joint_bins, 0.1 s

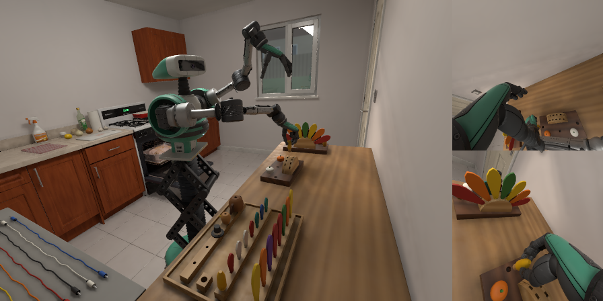R joints 96 2 -102 69 67 -56 55, 567 132 1018, -1 -1 -100, 93 37 -1, 14, tips 14 30 124, 23 59 126, 6 59 125, -10 43 56, -22 42 51. L joints 114 3 -57 67 61 -112 54, 491 -38 1393, 0 0 -100, -100 0 0, 96, tips 15 12 123, 21 -106 124, 4 -106 125, -13 -107 122, -28 -104 102. Torso joints 333. Base. Camera 512 -1071 1402, -25 91 -33, 97 23 -8

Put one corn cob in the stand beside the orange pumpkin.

125 126 125 125 126 131 130 1 128 128 128 128 128 128 128 128 128 128 128 128 128 128 128 127 129 128 129 128 128 128 255 128 128 128 128 128 128 128 128 128 128 128 128 128 128 128 128 128 128 128
